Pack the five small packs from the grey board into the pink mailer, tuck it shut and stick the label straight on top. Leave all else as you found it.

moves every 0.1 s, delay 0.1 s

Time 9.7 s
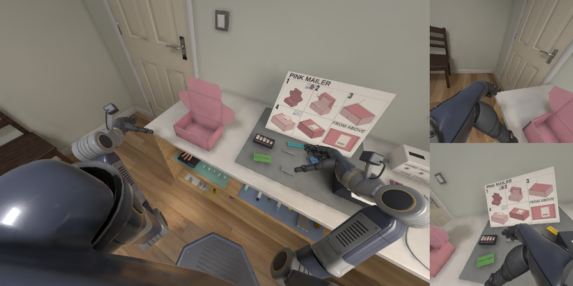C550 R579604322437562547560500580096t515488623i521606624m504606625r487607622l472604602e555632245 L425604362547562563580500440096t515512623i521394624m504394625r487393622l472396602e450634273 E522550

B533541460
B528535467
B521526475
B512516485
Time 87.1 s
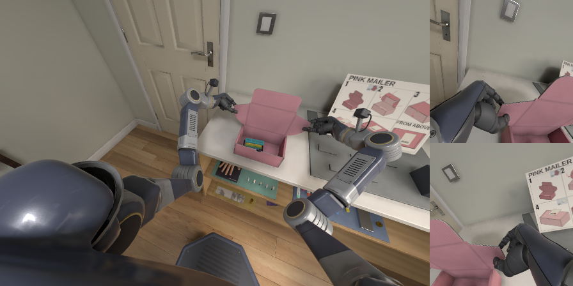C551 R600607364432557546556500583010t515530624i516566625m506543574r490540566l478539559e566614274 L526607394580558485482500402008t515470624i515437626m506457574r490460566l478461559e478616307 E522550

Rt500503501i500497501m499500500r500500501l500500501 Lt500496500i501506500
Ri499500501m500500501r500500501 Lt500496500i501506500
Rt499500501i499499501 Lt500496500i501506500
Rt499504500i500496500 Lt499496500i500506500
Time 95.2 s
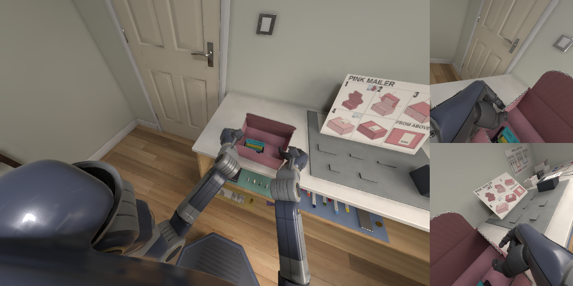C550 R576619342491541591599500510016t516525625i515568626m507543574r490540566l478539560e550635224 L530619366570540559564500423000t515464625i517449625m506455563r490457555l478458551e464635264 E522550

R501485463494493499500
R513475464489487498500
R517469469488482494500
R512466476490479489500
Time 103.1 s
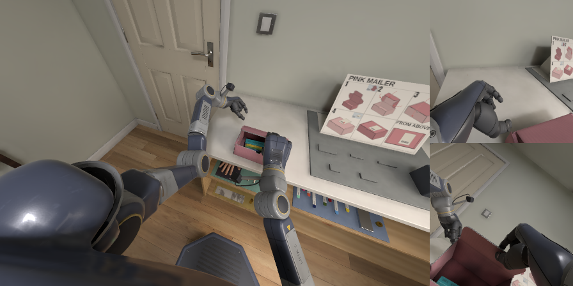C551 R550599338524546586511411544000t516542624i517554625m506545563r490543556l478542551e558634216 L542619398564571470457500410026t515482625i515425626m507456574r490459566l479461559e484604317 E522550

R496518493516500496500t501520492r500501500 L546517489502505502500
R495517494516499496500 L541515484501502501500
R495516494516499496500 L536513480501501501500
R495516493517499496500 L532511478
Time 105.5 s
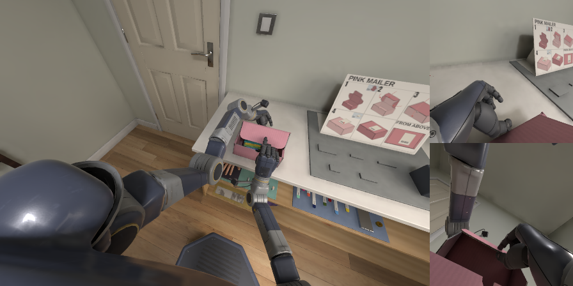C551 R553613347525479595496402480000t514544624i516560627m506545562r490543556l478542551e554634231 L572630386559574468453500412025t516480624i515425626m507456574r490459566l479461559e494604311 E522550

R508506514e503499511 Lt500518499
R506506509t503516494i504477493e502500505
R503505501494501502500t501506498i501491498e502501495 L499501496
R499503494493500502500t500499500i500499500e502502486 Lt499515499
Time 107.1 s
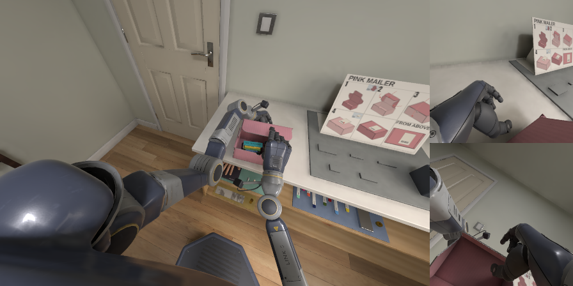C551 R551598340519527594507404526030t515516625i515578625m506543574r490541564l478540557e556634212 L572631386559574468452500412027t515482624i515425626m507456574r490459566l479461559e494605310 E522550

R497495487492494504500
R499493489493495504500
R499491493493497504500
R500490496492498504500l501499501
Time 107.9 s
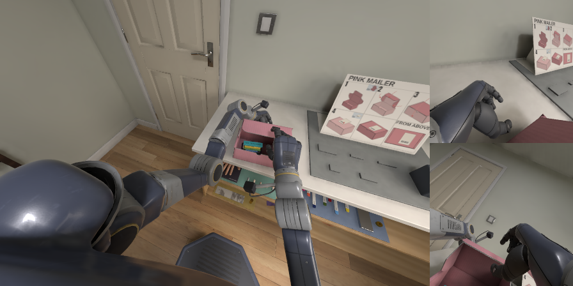C551 R550592333503551586513414550030t515516625i515578625m506543574r490541566l479539560e556634213 L572631386559574468452500412027t515482624i515425626m507456574r490459566l479461559e494605310 E522550

R502477510481497506500
R503478517478497506500e497486592
R504484524477498506500e497473593
R504487526478499505500
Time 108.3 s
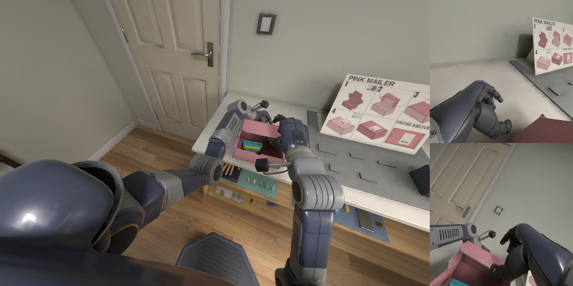C551 R550585336496568573517429568030t515516625i515578625m506543574r490541566l479539560e555632243 L572631386559574468452500412027t515482624i515425626m507456574r490459566l479461559e494605310 E522550

R505491525481501503500
R504494517487501502500
R502497507
hold
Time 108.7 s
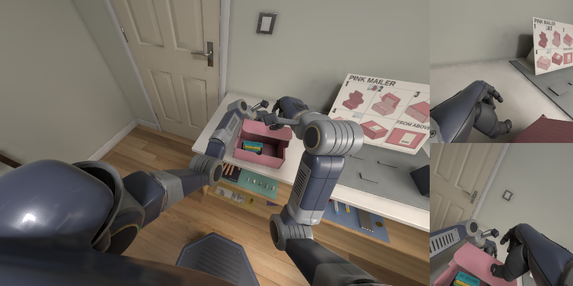C551 R552581346490587549520454587030t515516625i515578625m506543574r490541566l479539560e555619269 L572630385559574468452500412027t515482624i515425626m507456574r490459566l479461559e494605310 E522550

hold
hold
R501508501498501499500 L495500498500496500500
R503518504497502498500 L490499497500493500500
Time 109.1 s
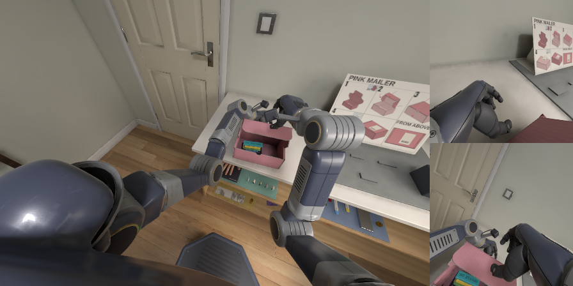C551 R552581347490588547520456588030t515516625i515578625m506543574r490541566l479539560e555618270 L572630385559574468452500412027t515482624i515425626m507456574r490459566l479461559e494605310 E522550

R504525504497502496500 L488500497500492500500
R504528502498502495500 L489499497500493500500
R501526497502502496500 L494499497500496500500
R498522492506501497500 L498499498
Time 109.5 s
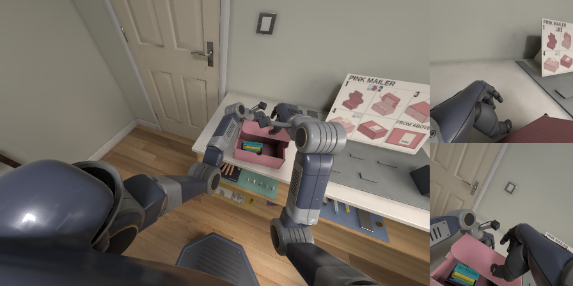C551 R554591349496590543520459589030t515516625i515578625m506543574r490541566l479539560e555622264 L568630385562574475463500407027t515482624i515425626m507456574r490459566l479461559e492611305 E522550

R496521490507501497500
R496520491507501497500
R498519495509501497500
R500518501509500497500t501504500i500496501
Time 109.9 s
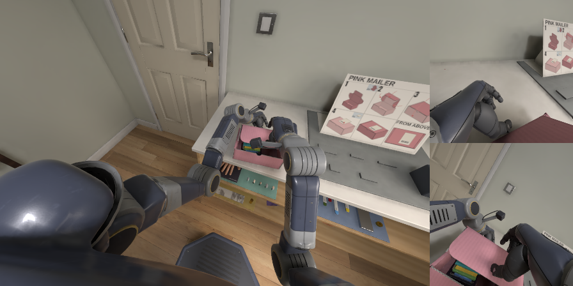C551 R553600346500587550520451585029t515516625i515578625m506543574r490541566l479539560e555630249 L567630385562574476463500407027t515482624i515425626m507456574r490459566l479461559e492612305 E522550

R502512507504501497500t501505500i500496500
R503506511500502497500i499500500
R503504511t500505500i500501500 L500500500
R502504508501500499500t500505500
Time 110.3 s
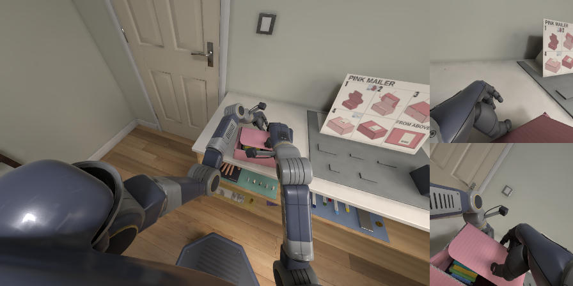C551 R554606348505582557519443580027t515518625i515575625m506543574r490541566l479539560e555632243 L567630385562574476463500407026t515481624i515425626m507456574r490459566l479461559e492612305 E522550

R502506504t500505500
R500510500t500503499i500497499
R499513496502500500500t501508499i501491499m500500499r500500499l500501499
R498516493503500500500t500506499m500500497r500500498l500500498 Lt501503501
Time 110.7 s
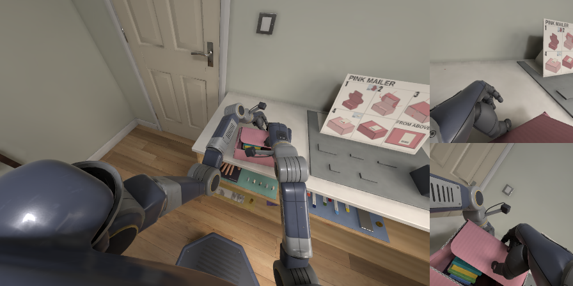C551 R555608351506582557518443580024t515521625i515577626m506543574r490541566l479539560e555633241 L567630385562574475463500407025t515480624i515425626m507456574r490459566l479461559e492611305 E522550

R497516491r500500497l500500497
R496516490t500505499i500496499r500500498l500500498
R497513491497500500500t500501500i500499500m500500501r500500501l500500501
R498510493494500501500t500499500i500502500m500500502 Lt501503500
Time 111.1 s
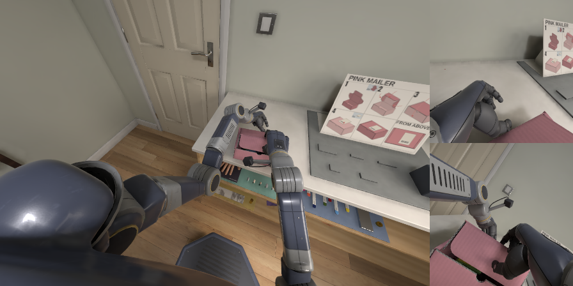C551 R554615348506580560518440578021t515523624i515573625m506543571r490541563l479539557e555634233 L567630385562574475463500407026t515481625i515425626m507456574r490459566l479461559e492611305 E522550

R499506493491500502500t500499500r500500502
R500503493489500503500
R500504493486500504500t500498500i500499500
R499507494485499505500t500498500i500499500
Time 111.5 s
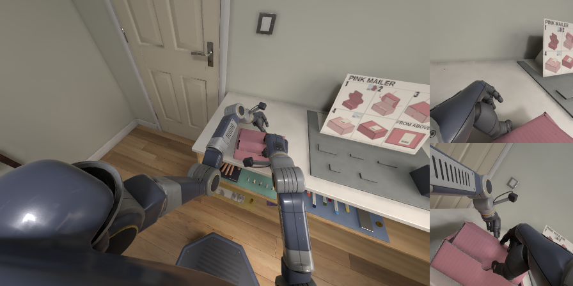C551 R553618345504586551519449584024t515522624i515577625m506543573r490541565l479539559e555634235 L567631385562574475463500407027t516483625i515425626m507456574r490459566l479461559e492611305 E522550

R499511495489498507500 Lt500499500
R500514496493497509500i500497500
R501515497497497509500 Lt500498500
R501513498500498507500 Lt499499500
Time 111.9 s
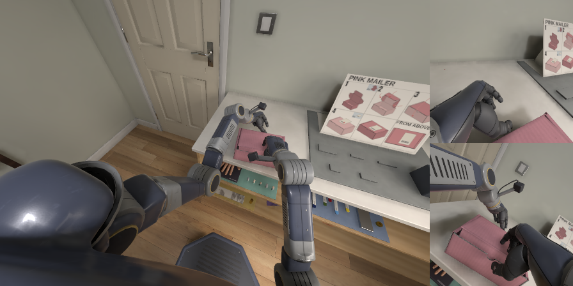C551 R553623342493594534521468592026t515520624i515579625m506543573r490541565l479539559e555633240 L567631385562574475463500407028t516483625i515425626m507456574r490459566l479461559e492612305 E522550

R500508498i501496500
hold
Ri500495499
Ri500495499
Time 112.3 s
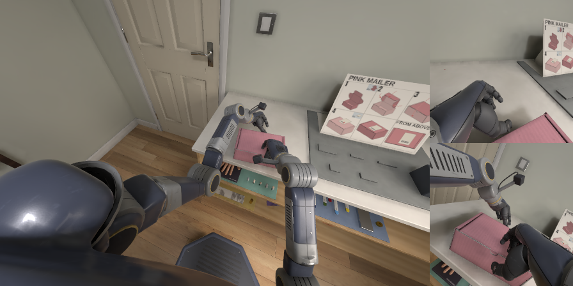C551 R553626341487593534522469593026t515520624i515577625m506543573r490541565l479539559e556634237 L567631385562574475463500407027t515482625i515425626m507456574r490459566l479461559e492612305 E522550

hold
Ri501496500
hold
R499498499t500504500i500495500m500500501r500500501l500500501 L498497500t500495500i500505500
R498486497i500490500 L493488504t500494500i500506500
R500473494t500504500i499496500 L486477508t500494500i500506500
R513468487502502498500t500504500i500496500 L476468507500501500500t500498500i500502500
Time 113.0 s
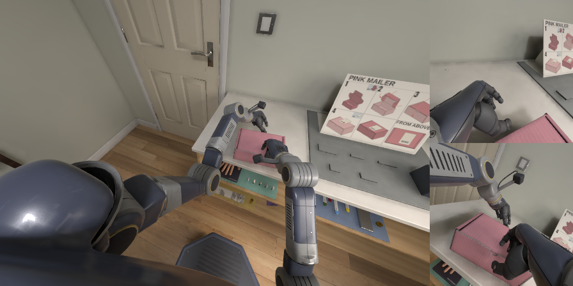C551 R553624341487593534522469593020t515522624i516572625m506543574r490540566l478539560e555633238 L566628386562574475463500407021t515479625i515429626m507456574r490459566l479461559e492611305 E522550

R527472481503504495500 L467465503500503500500t500494499i500506499r500500499l500500499
R538483479504505493500t500509498i501491498m500500498r500500498l501500498 L461469493500506500500t500498500i500502500r500501500l500501500
R545494478505505493500t500502500i500498500m500500501r500499500l501500500 L458477485500507500500t500496499i500505499m500501500
R547500477505506493500t501509498i501492498m500500499r500500499l500500499 L468487486500506500500t500501500i500499500m500501501r500500501l500500501
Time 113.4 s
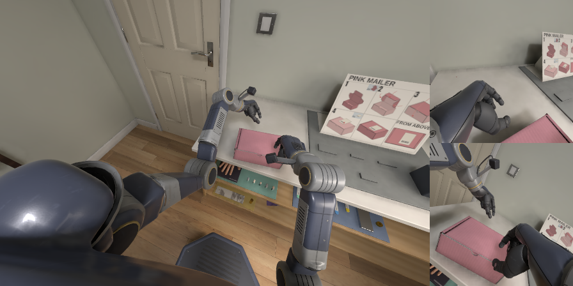C551 R561613335493592538524465591015t515526624i516568625m506543574r490541566l478539560e557633239 L555616387562574474461500408014t515474624i515433625m507456574r490459565l479461559e489610309 E522550

R547501478505506492500t500500501i500501500m500500501r500500501l500500501 L482493491
R548501479505506492500t500496501i499503501 L493497495499502500500t500501500
R548501478505506492500 L497499498
R548501478505506492500
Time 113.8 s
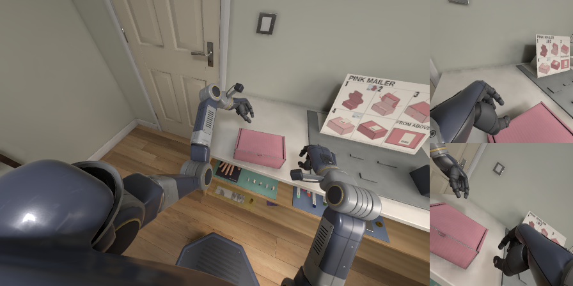C551 R586613325508589545527454585008t516530624i516564624m506543574r490540566l479539559e556635229 L543611382560574470455500411014t515474624i515433625m507457575r490460566l478461560e486612309 E522550

R548501478505507492500
R547502478505507492500
R547502478505506492500
R547501479505506492500
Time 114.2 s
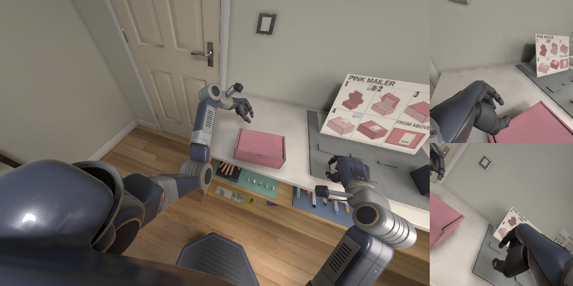C551 R608614316524583550529445578013t515527625i515567625m506543574r490540566l479539560e553635222 L543611382560574469454500411013t515473624i515433625m507457575r490460566l478461560e486612309 E522550

R547501479504506492500
R547501478504506492500
R547501478505506492500
R548501479505507492500 L500499499
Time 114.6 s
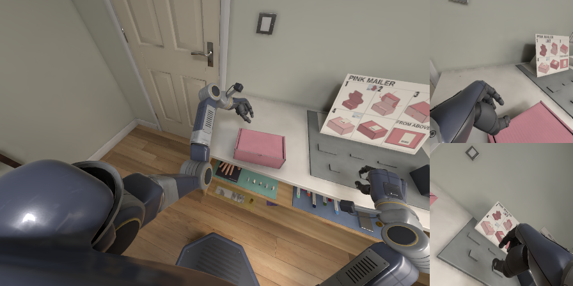C551 R630614307538576553529436571013t515527625i515567625m506543574r490540566l479539560e553635224 L543611382560574469454500411013t515473624i515433625m507457575r490460566l478461560e486612309 E522550

R548501479505507492500
R547501478505506492500
R547502478505506492500
R547501479505506492500
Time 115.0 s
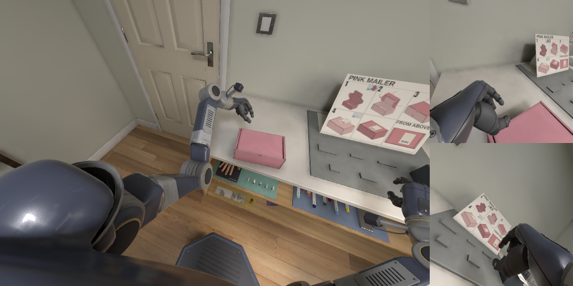C551 R652615297551566554527427563013t515527625i515567625m506543574r490540566l479539560e557635229 L543611382560574469454500411013t515473624i515433625m507457575r490460566l478461560e486612309 E522550

R547501479505506492500
R547501479505507492500
R547502479505507492500
R547502479505506492500
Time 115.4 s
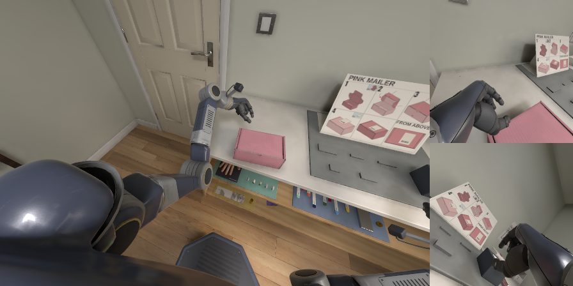C551 R674615288563555554524420555013t515527625i515567625m506543574r490540566l479539560e566633236 L543611382560574469454500411013t515473624i515433625m507457575r490460566l478461560e486612309 E522550

R547502480504506492500
R547506488504506493500
R546510497503505495500
R536513507501503497500
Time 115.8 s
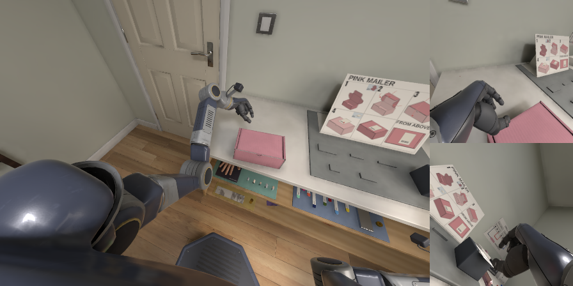C551 R696617281574544552519414547013t515527625i515567625m506543574r490540566l479539560e580628243 L543611382560574469454500411013t515473624i515433625m507457575r490460566l478461560e485612309 E522550

R524513512
R511507509
R501501503500500500500
hold
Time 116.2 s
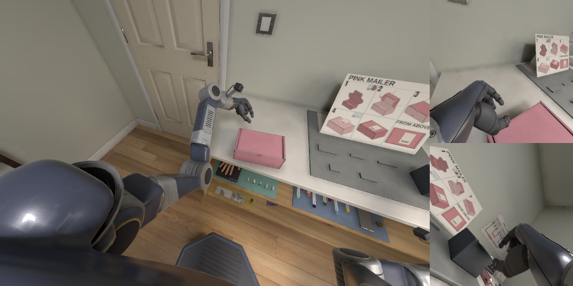C551 R708622284576541550518413545013t515527625i515567625m506543574r490540566l479539560e591621246 L543611382560574469454500411013t515473624i515433625m507457575r490460566l478461560e485612309 E522550

R498499500
E498500
E483499
E455497
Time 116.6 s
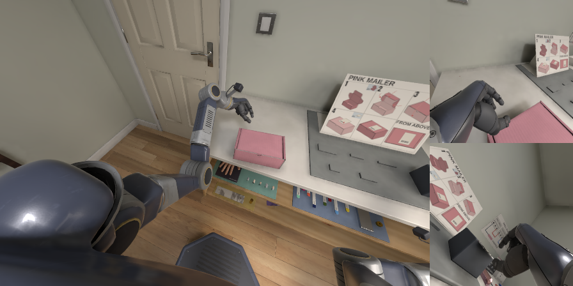C551 R708622285576541550518413545013t515527625i515567625m506543574r490540566l479539560e591621246 L543611382560574469454500411013t515473624i515433625m507457575r490460566l478461560e485612309 E522550

E421494
E391492
E373490
E369490
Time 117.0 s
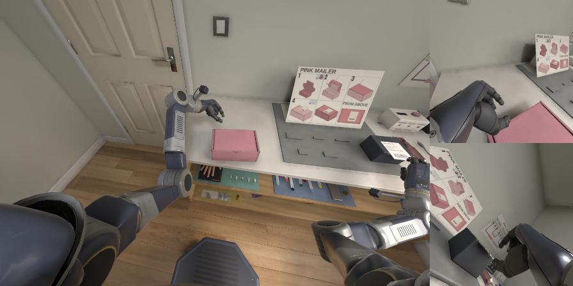C549 R685622340559541570504413548013t515527625i515567625m506543574r490540566l479539560e583622270 L499611388566574487481500402013t515473624i515433625m507457575r490460566l478461560e464612301 E506549

E380491
E404493
E439495
hold
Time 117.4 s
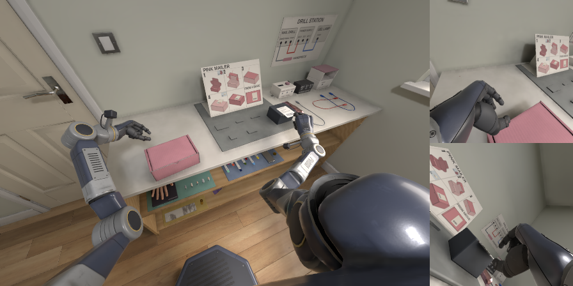C547 R604623418515541590479413544013t515527625i515567625m506543574r490540566l479539560e552623306 L420612364563574523534500406013t515473624i515433625m507457575r490460566l478461560e434613272 E475546

hold
hold
hold
hold
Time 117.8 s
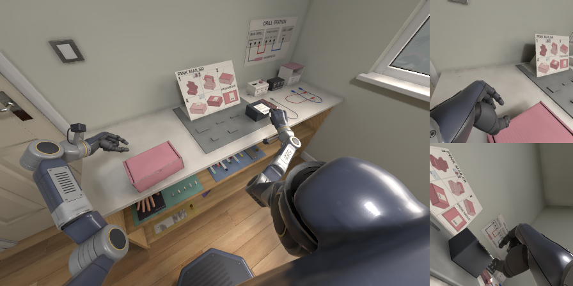C547 R584623428505541591474413541013t515527625i515567625m506543574r490540566l479539560e544623311 L406612354560574529544500410013t515473624i515433625m507457575r490460566l478461560e430613264 E469546

hold
R500505510
R501511520t500502500i500499500
R501508521
R501504518
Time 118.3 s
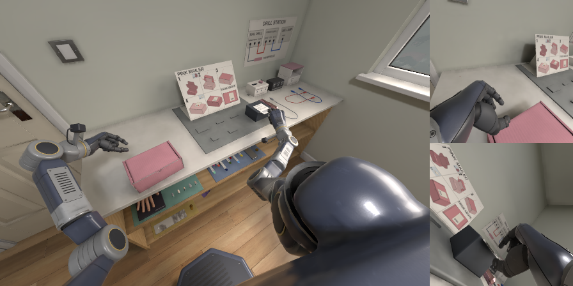C546 R584626433505541591474413541013t515527625i515567625m506543574r490540566l479539560e546620315 L406612354560574529544500410013t515473624i515433625m507457575r490460566l478461560e430613264 E469546

R500501515i500499500
R500499513
R499498507
hold
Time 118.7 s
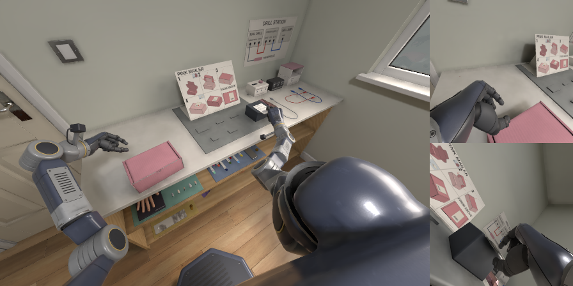C547 R584627441505541591474412541011t515528625i515566625m506543574r490540566l479539560e550613321 L406612354560574529544500410013t515473624i515433625m507457575r490460566l478461560e430613264 E469546

hold
Rt500505500i500496500
R500499499i500495500
R500499499t499505500i500495500
Rt499505500i500495500
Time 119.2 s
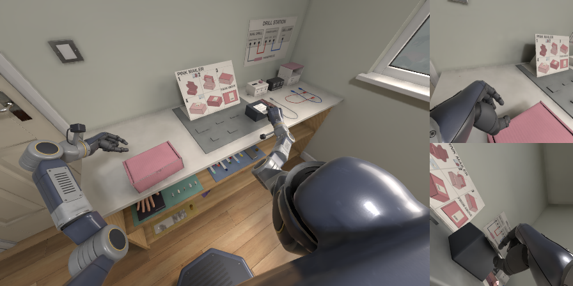C547 R584628441505541591474413541006t516532625i515563626m506543574r490540566l479539560e550613322 L406612354560574529544500410013t515473624i515433625m507457575r490460566l478461560e430613264 E469546

Rt500505500i501495500
Rt500505500i501494500
Rt500505500i501494500
Rt500505500i500500499
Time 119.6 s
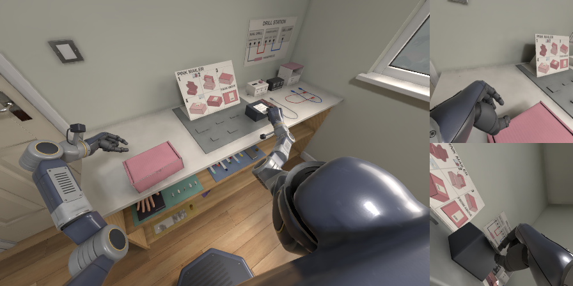C547 R584627441505541591474413541000t515538625i516557626m506543574r490540566l479539560e550613322 L406612354560574529544500410013t515473624i515433625m507457575r490460566l478461560e430613264 E469546

Rt500503499i500495498
Rt501507497i502491497m500500497r500500498l500500498
R500498499i502489497r500500497l501500497
R500493498499500499500t501507497i502489496m500500497
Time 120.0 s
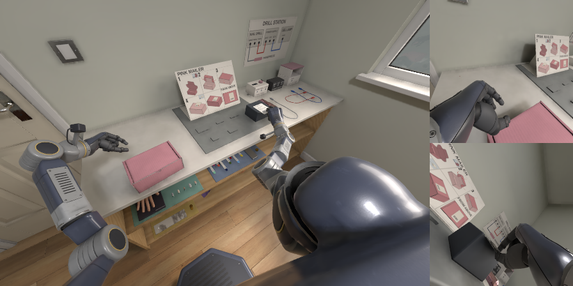C547 R584627441505541591474413541000t515541624i516556626m506543573r490540565l479539559e550613322 L406612354560574529544500410013t515473624i515433625m507457575r490460566l478461560e430613264 E469546

R499487498t500507498m500500497r500500497l501501497
R499479499498500498500t500506498i501491497m500500497r500500497
R500470500496500497500t500507498m500500497l500500498
R500463501496500498500t500506498i501494498m500500497r500500497l500500498
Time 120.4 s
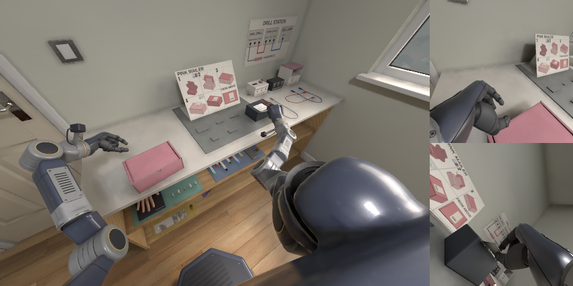C547 R584624441505543590473413542000t516542624i517553625m506543570r490540562l479540556e549613321 L406612354560574529544500410013t515473624i515433625m507457575r490460566l478461560e430613264 E469546

R499461502497500498500t500503499i500497499m500500497
R499462503497500497500i500498499m500501499r499501499l500501499
R500465502496500497500l500501500
R500473500m500500502r500501501l500500501
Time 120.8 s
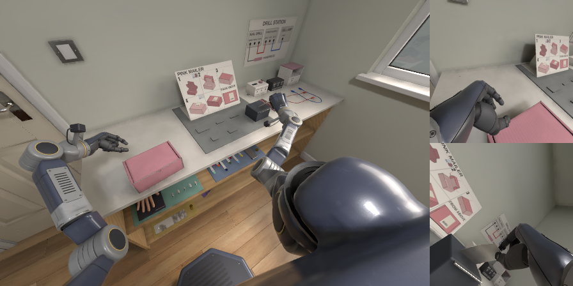C547 R584607443507548587470418548000t515541624i516553625m506544566r490540559l479540553e550612322 L406612354560574529544500410013t515473624i515433625m507457575r490460566l478461560e430613264 E469546

R499482498
R499490498
hold
hold
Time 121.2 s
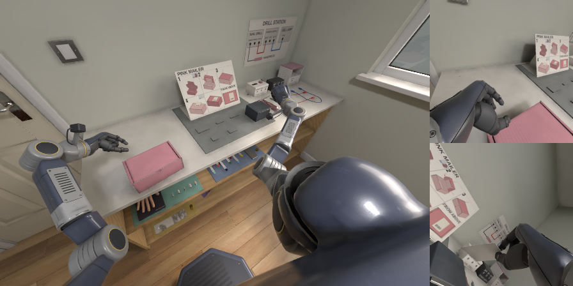C547 R584599443508550586469419550000t515541624i516554625m506544568r490541560l479540554e551611323 L406612354560574529544500410013t515473624i515433625m507457575r490460566l478461560e430613264 E469546

hold
hold
hold
R499498498
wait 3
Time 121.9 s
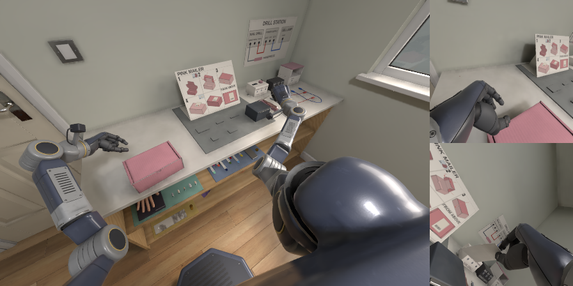C547 R584599443508550586469419550000t515541624i516554625m506544568r490541560l479540554e550611323 L406612354560574529544500410013t515473624i515433625m507457575r490460566l478461560e430613264 E469546

B497504504
B490513515
B483523526
B480527530
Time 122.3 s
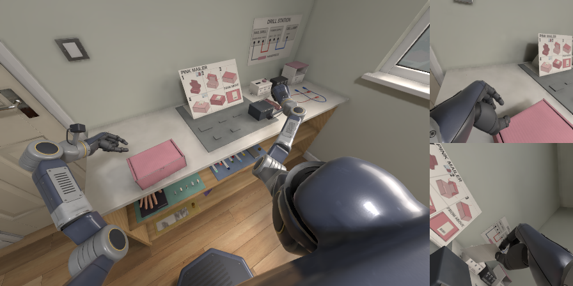C547 R583600442508550586469419550000t515541624i516554625m506544568r490541560l479540554e551611322 L406612353560575529544499410013t515473624i515433625m507457575r490460566l478461560e430613264 E469546

B484522524
hold
hold
hold
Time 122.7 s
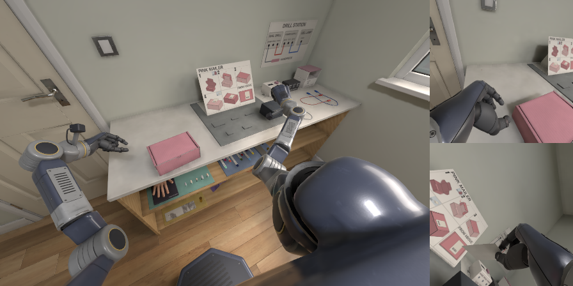C546 R584597444509549587468419549000t515541624i516554625m506544568r490541560l479540554e552611326 L407612355561573530544500410013t515473624i515433625m507457575r490460566l478461560e432613267 E469546

hold
hold
hold
hold
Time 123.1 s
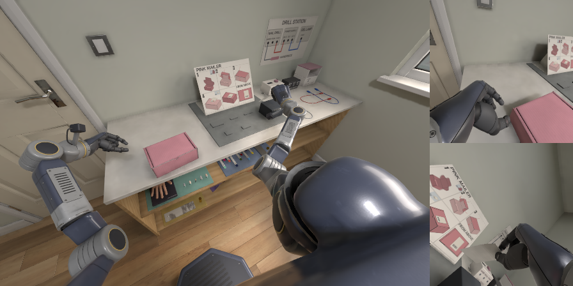C547 R584598443508550586469419550000t515541624i516554625m506544568r490541560l479540554e550611323 L406612354560574529544500410013t515473624i515433625m507457575r490460566l478461560e430613264 E469546

R500501500
hold
hold
R486498490
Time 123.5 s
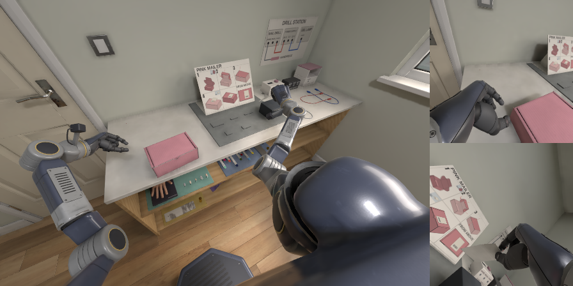C547 R584599443508550586469419550000t515541624i516554625m506544568r490541560l479540554e550611323 L406612354560574529544500410013t515473624i515433625m507457575r490460566l478461560e430613264 E469546

R471498482
R459499476
R453499472
R450499470
